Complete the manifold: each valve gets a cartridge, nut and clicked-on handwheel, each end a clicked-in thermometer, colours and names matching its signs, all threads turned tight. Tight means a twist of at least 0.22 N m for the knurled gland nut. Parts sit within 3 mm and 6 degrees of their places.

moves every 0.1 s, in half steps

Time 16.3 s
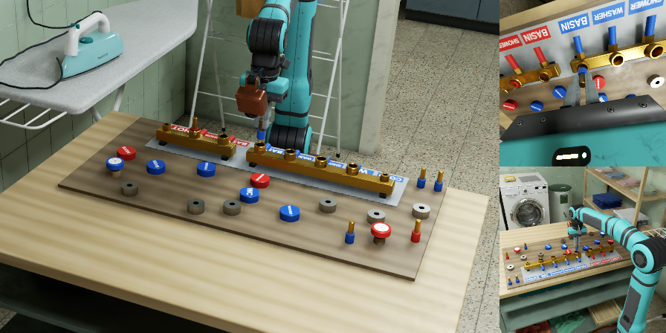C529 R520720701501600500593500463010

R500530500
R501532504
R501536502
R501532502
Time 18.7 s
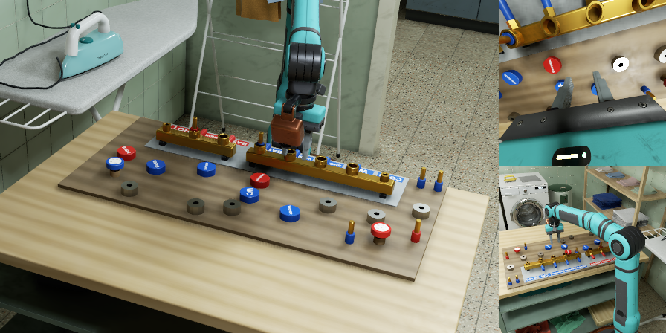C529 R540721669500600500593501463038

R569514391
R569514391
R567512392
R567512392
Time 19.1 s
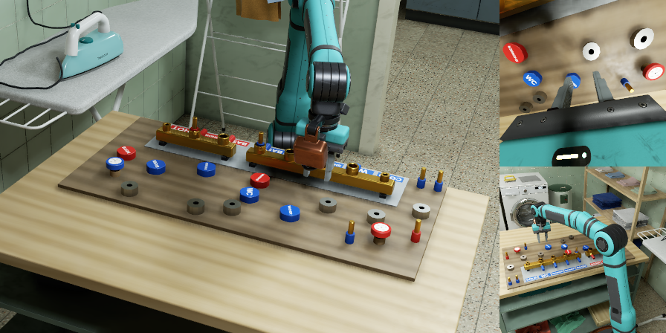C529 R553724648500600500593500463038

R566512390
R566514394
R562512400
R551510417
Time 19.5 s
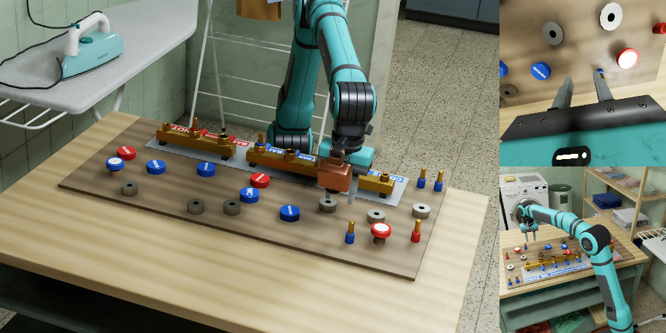C529 R564727629500600500593500463038

R540506437
R523504461
R512500480
hold
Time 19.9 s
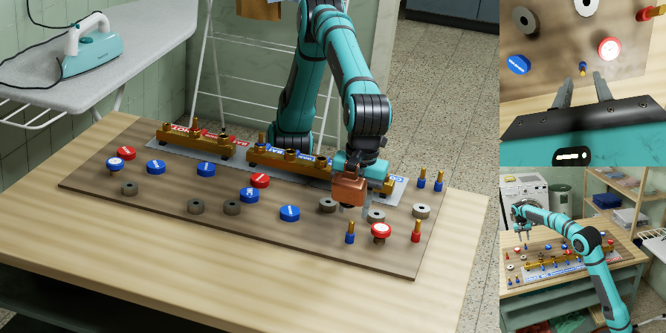C529 R569729620500600500593500463038

R501496502
hold
hold
R500514504500502500500
R498532505500504500500
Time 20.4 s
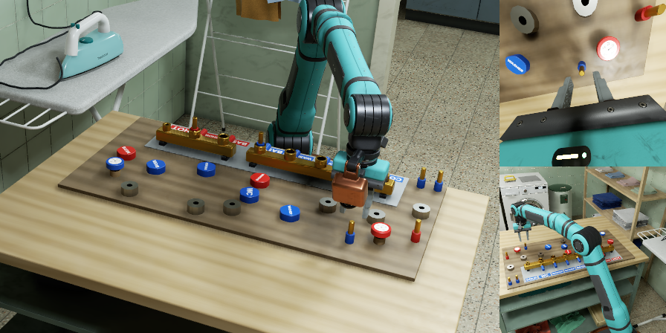C529 R570729620500600500593500463038

R498546505500506500500
R497548503500508500500
R499538503
R499526503
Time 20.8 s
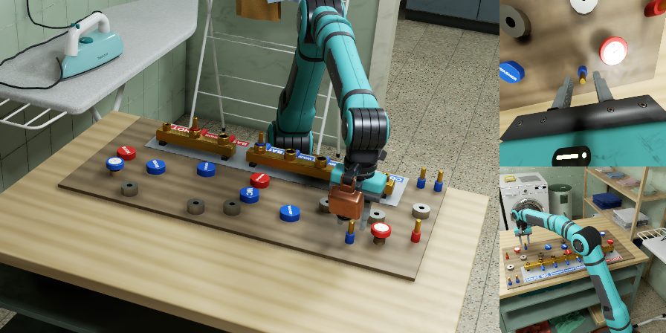C529 R569737620500600500591500459038

R499512503
hold
hold
R499496503500500500462
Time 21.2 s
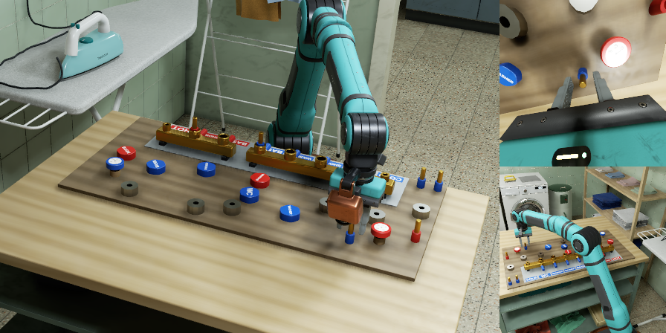C529 R569739620500600500591500459038

hold
hold
hold
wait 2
R499470503
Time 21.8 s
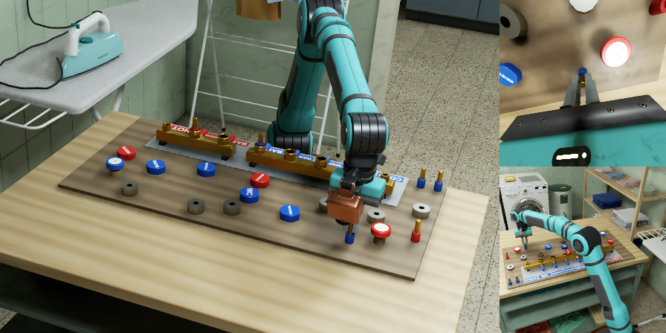C529 R569739620500600500591500459010

R499444507
R495430524
R493434547
R487450583500498500500
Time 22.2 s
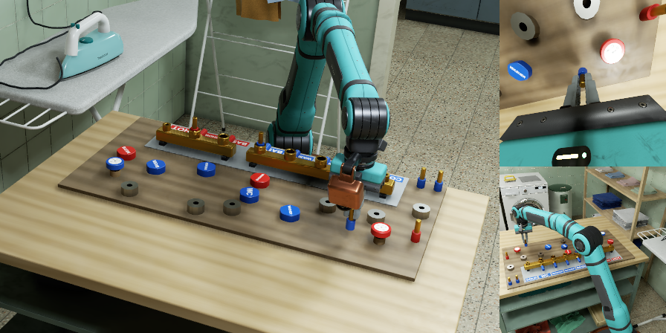C529 R569731622500600500591500459010

R480460612
R477468631500496500500
R475472638
R476474639
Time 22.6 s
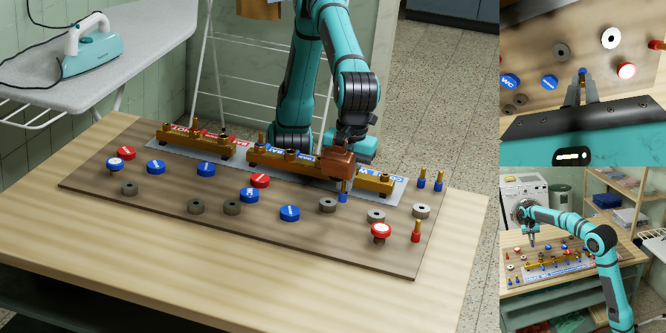C529 R565724643500600500592500461010

R475474639500498500500
R474472639500496500500
R476474638
R477476633
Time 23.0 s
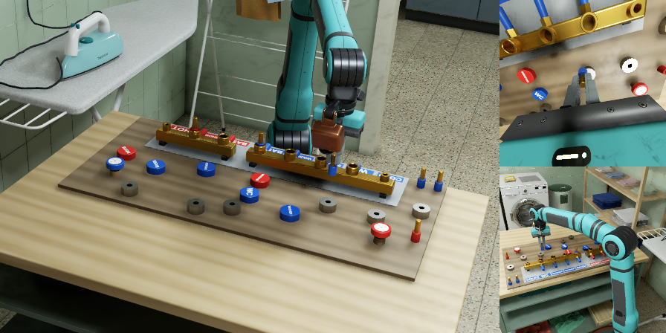C529 R561721666500600500593500462010

R479480623500498500500
R482486600
R487490574
R493494542503498501500
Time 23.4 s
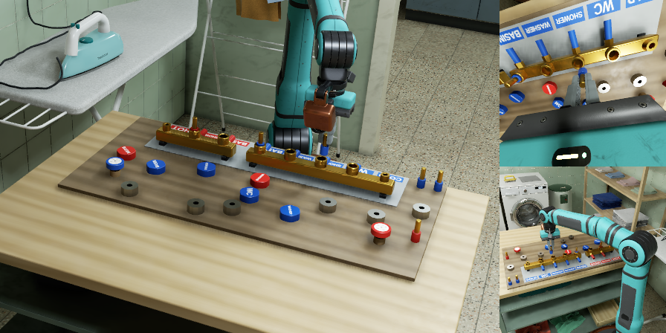C529 R558718683500600499593500463010

hold
R498498507
hold
hold
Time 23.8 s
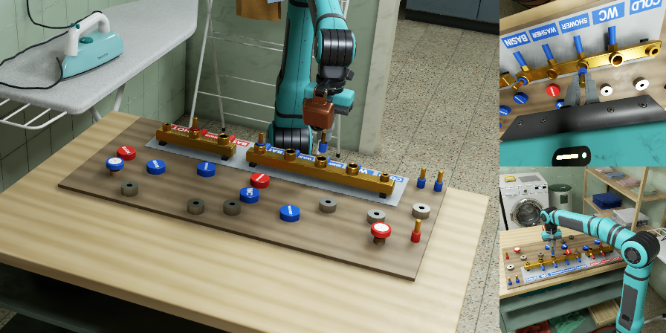C529 R558718686500600501593501464010

hold
hold
R499512503499500498500
R499526503
R499532503
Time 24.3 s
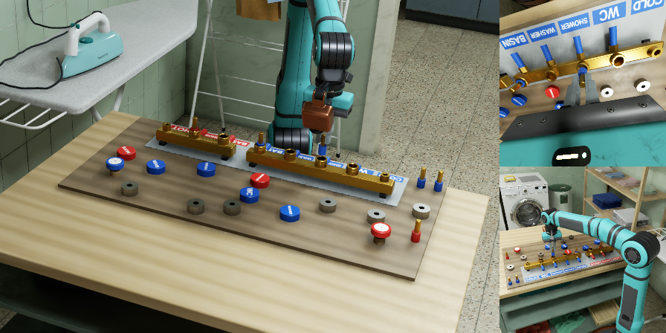C529 R558721687500600501593500464010

R500528500
R501532502498500501500
R501538502
R499530503
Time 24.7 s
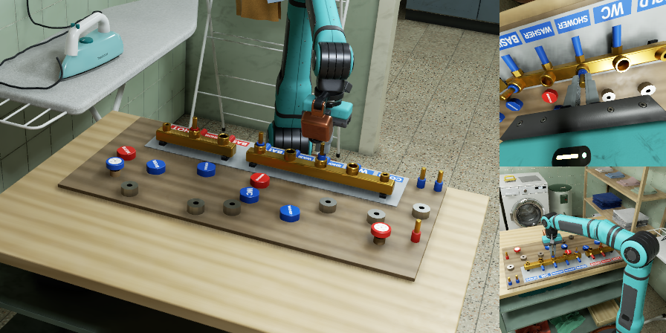C529 R558727686500600500593500464010

R499514503
hold
hold
R499500503500500500528
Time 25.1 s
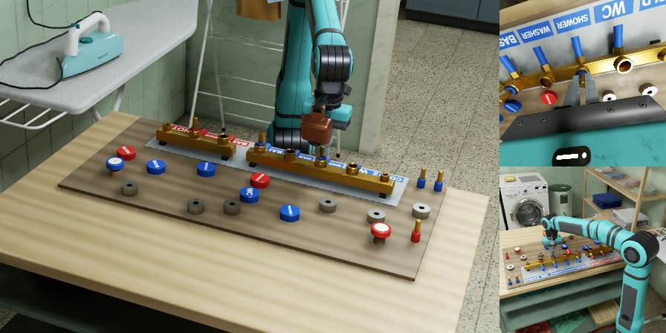C529 R558728686500600500593500464010

hold
hold
hold
R501482502
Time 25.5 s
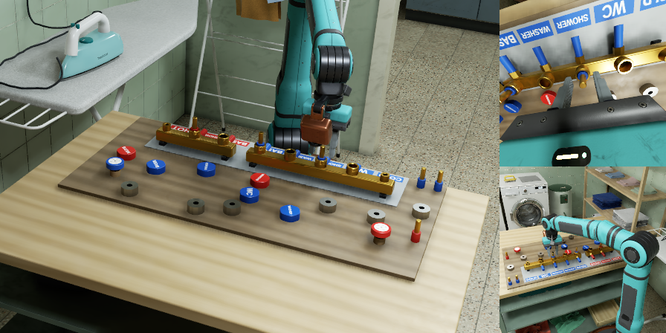C529 R558728686500600500593500464038

R501456502
R510438503
R525436503
R555456502
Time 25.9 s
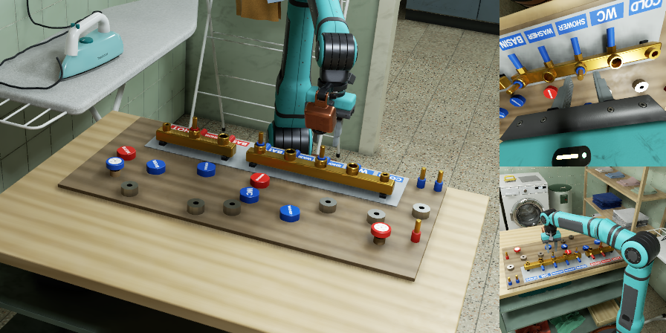C529 R559721686500600500593500464038

R588484500
R613506499
R629518499
R633520500
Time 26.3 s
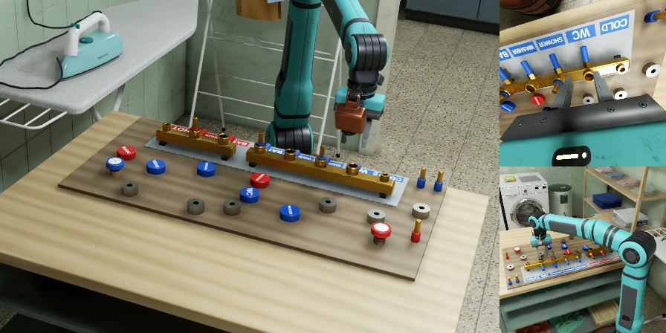C529 R579720686499600500593501464038

R634522502
R633522500
R633522500
R629522499
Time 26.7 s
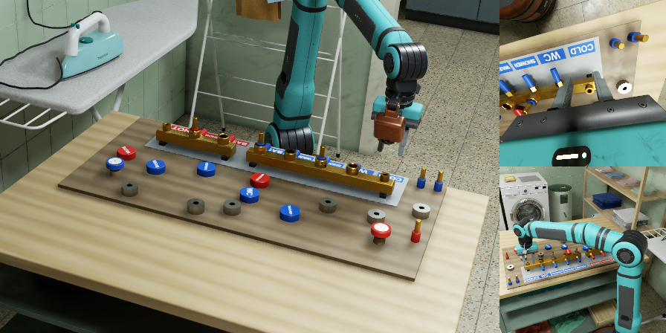C529 R602725685499600500593501464038

R623520502
R605518500
R580512501
R552508501
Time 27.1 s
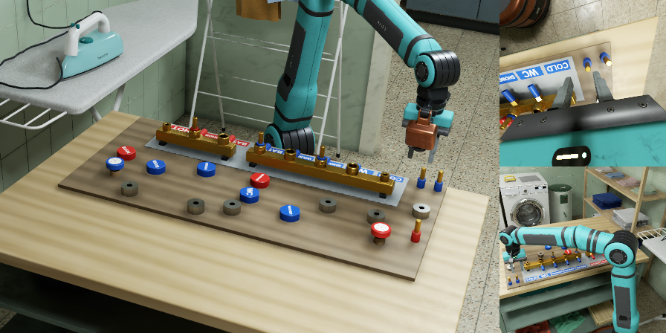C529 R618728685499600500593501464038

hold
hold
R501498502499500498500
hold
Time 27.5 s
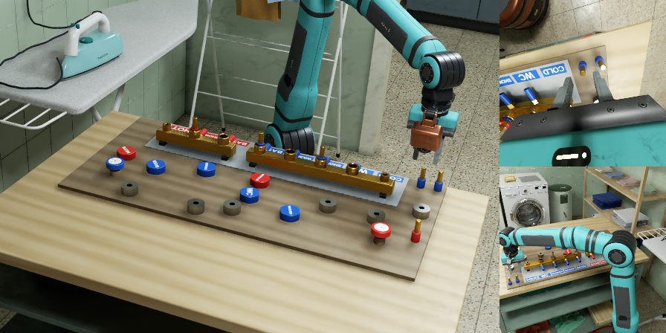C529 R621728685500600500593500464038

hold
R499498503500530500500
R499498503500560500500
R499500503500592500500
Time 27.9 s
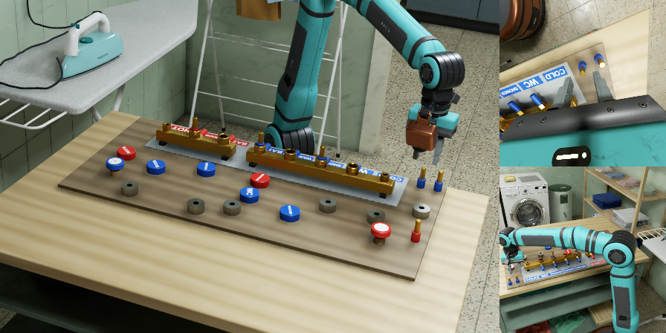C529 R621729685500600500584500446038

R499500503500608500500
R500502503500608500500
R500504503500596500500
R501516503500564500500
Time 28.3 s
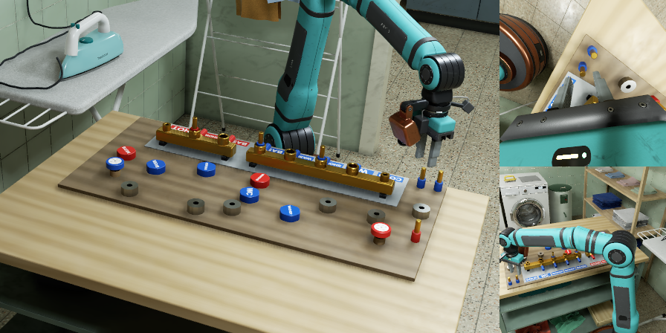C529 R621729685500600500538500408038

R499530502
R499542502
R499544502
R499536504
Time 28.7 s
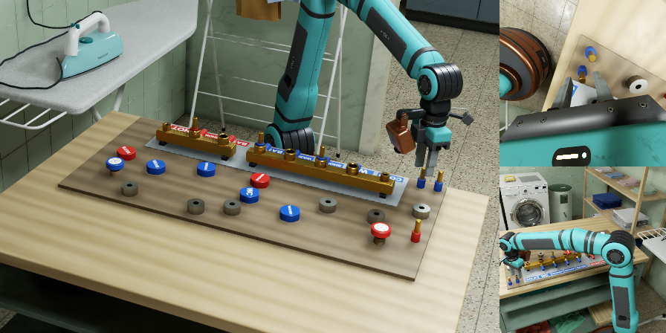C529 R621737685500600500530500405038

R499524504
hold
hold
hold
R499498502500500500462
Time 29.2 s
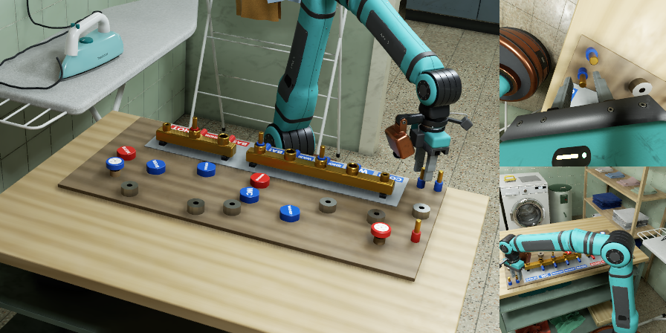C529 R621739685500600500531500405038

hold
hold
hold
hold
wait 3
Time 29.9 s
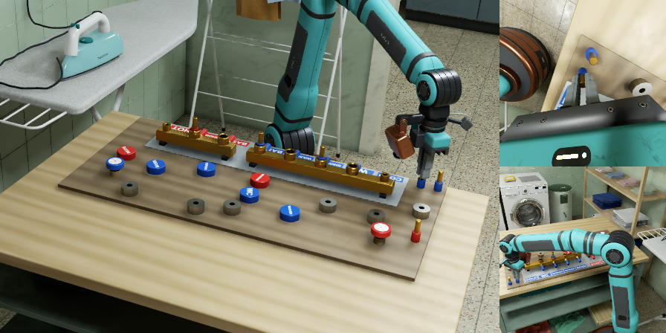C529 R621739685500600500531500405010

R499468502
R495440503500496500500
R475422500500488500500
R451422497500476500500
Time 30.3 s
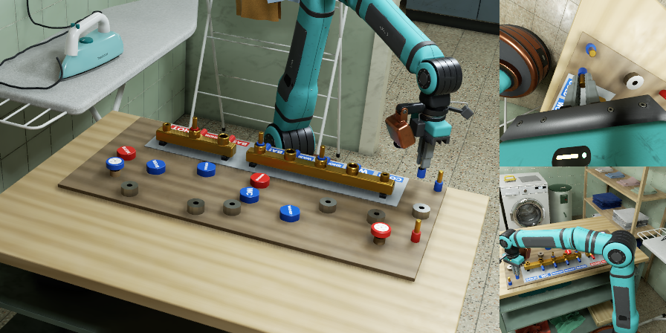C529 R619730685500600500534500406010

R417428490500462500500
R391434488500452500500
R370448487500446500500
R362462485500442500500
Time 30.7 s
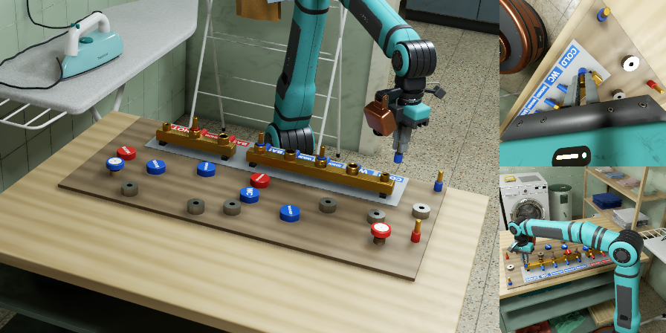C529 R601720683501600500559500419010

R364476484499444502500
R372484485499446502500
R395492489499454501500
R423494492499464501500
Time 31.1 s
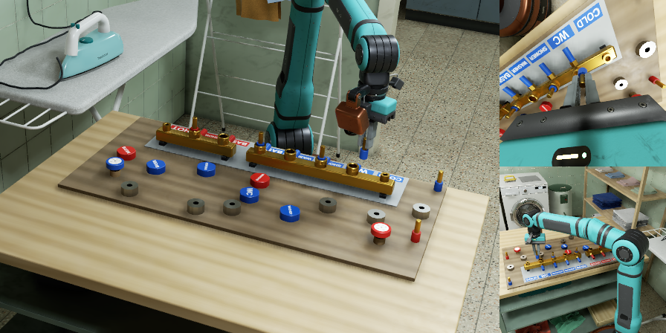C529 R580718680501600500580500441010

R455496497498478501500
hold
R494498502500496500500
R499498503
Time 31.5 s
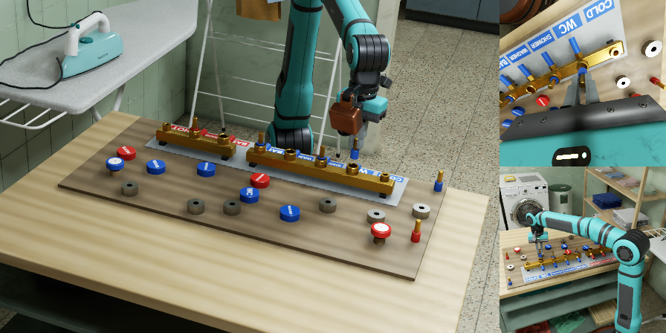C529 R576718679500600500585500447010

hold
hold
R499512503
R499528503
R498534501
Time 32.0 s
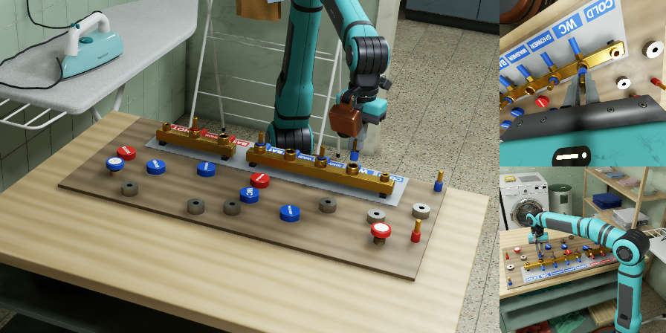C529 R576720679500600500585500447010

R498530501
R499530503
R499536503
R499530503
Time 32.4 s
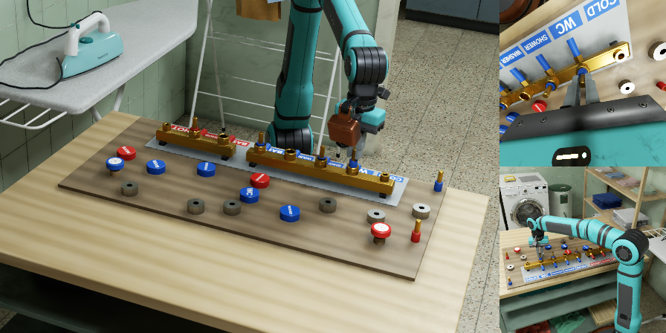C529 R576726679500600500585500447010

hold
hold
hold
R499500503500500500527
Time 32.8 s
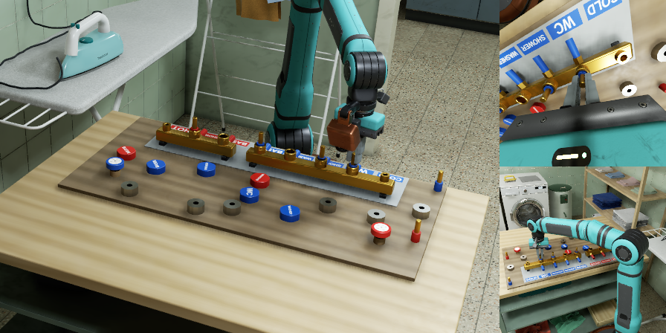C529 R576728679500600500585500447010

hold
hold
hold
R499482503
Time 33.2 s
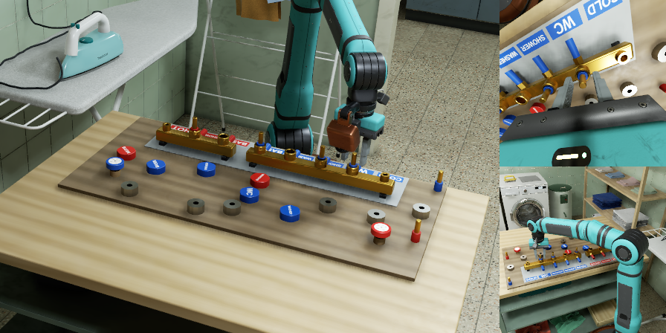C529 R576729679500600500585500447037

R501454502
R511436502
R529436505500498500500
R558458506500494500500
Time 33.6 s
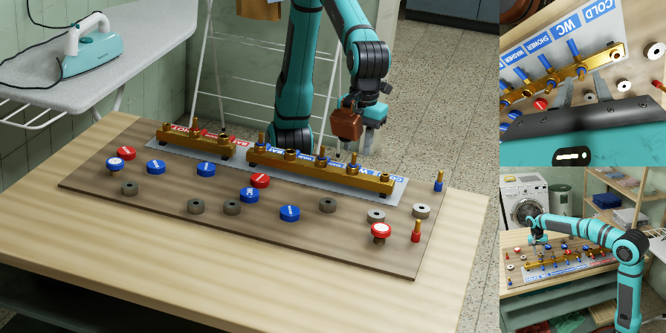C529 R578721679500600500585500447037

R594486507500492500500
R620508508500490500500
R634522510500490500500
R638526510500490500500
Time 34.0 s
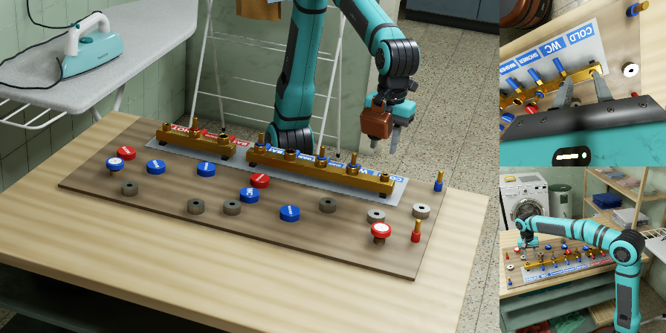C529 R596720680500600500587500451037

R639528512499490498500
R635528511499488498500
R630528511499490498500
R610522510499490498500
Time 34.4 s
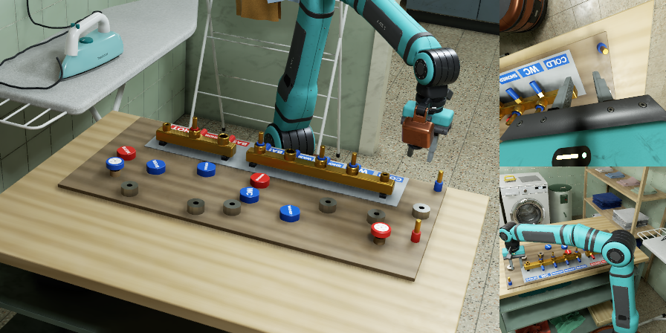C529 R619725682500600500590500457037

R586518508
R555508505501494497500
R528504505
hold
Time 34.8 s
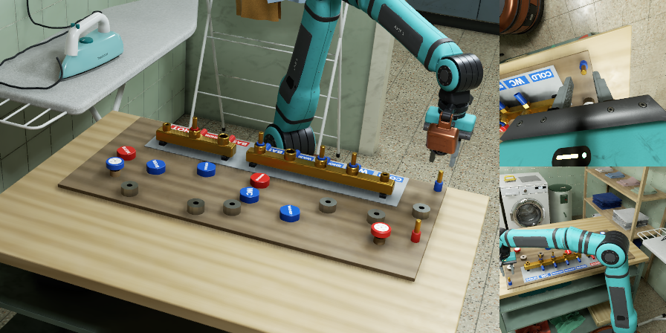C529 R631728682500600500592500460037

R502498504500500500500
hold
hold
R499516503
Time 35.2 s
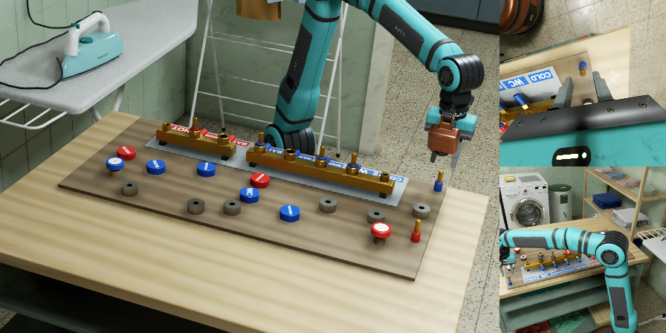C529 R631728682500600500592500460037

R498534501
R498548501
R498548501
R499538503
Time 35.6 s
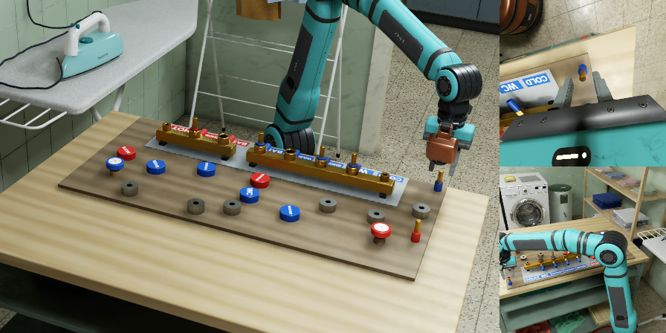C529 R631735682500600500592500460037

R499526503
hold
hold
hold
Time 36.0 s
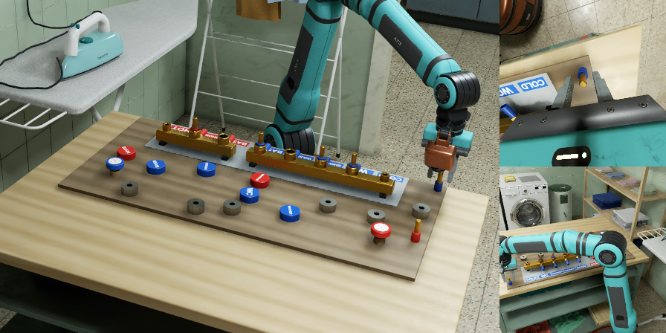C529 R631739682500600500592500460037

R499498503500500500463
hold
hold
hold
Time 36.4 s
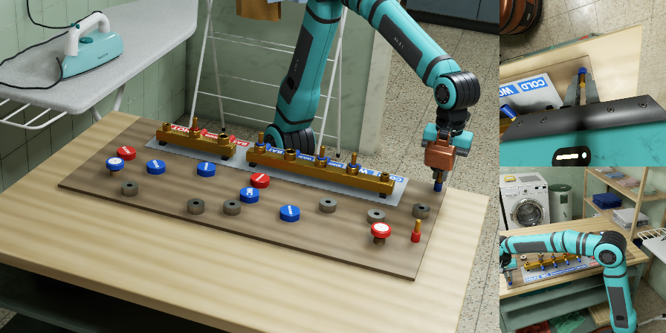C529 R631739682500600500592500460011

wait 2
R499470503
R497444503
R481428506
R460432508
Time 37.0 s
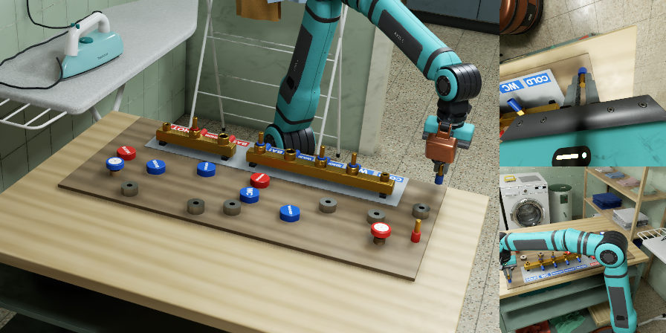C529 R630732682500600500592500460010

R427444512
R400454515
R381460517498498501500
R373462518
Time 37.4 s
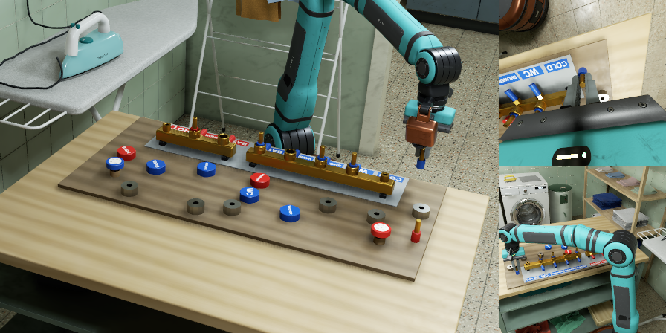C529 R616724684501600500592500461010

R373462518
R373462519
R373462519
R373462519501498502500
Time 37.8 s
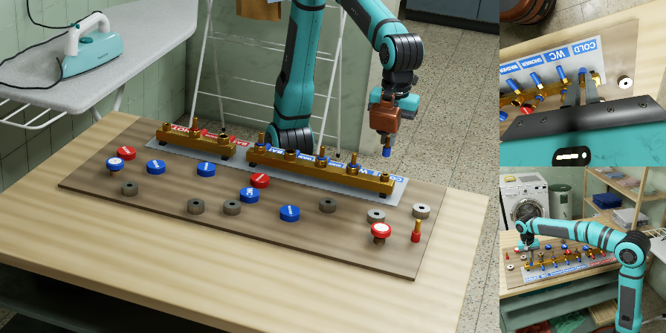C529 R594718687501600500592499461010

R373462519
R371462519
R371466519500498500500
R369474519
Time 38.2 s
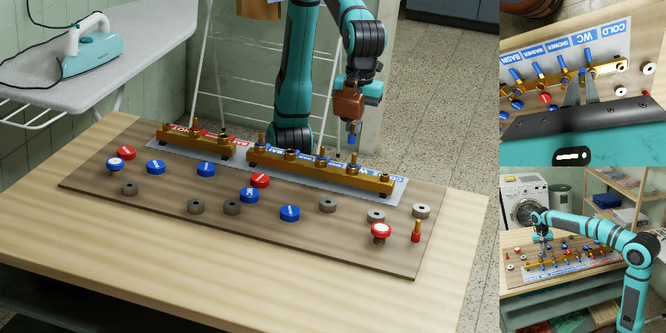C529 R572712690501600500593499462010

R369486519
R372498520
R382518517499498503500
R396534516
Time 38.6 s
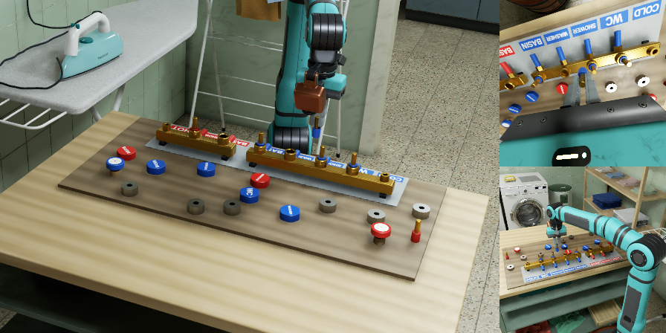C529 R551712692501600500593499463010

R419538513
R443530508
R468518506
R486506503
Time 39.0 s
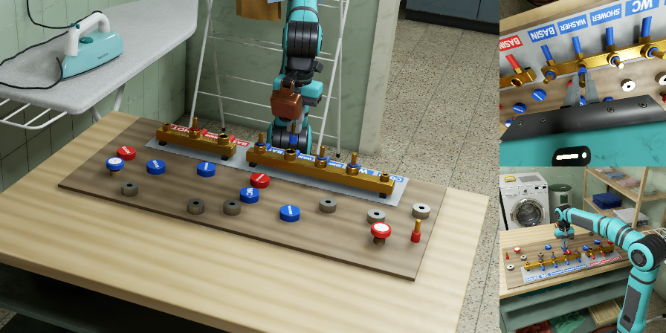C529 R539718694500600500593500463010

hold
hold
R500514500
R500528500
